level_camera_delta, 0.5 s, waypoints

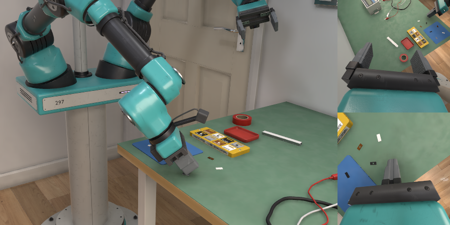R 63 419 800, 61 79 4, 6 1 -100, 0. L 290 143 1214, 12 52 -85, -96 27 3, 94. Camera 442, 1 34 94, 100 -3 0

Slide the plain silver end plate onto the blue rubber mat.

R492504508500527500501 L500500500
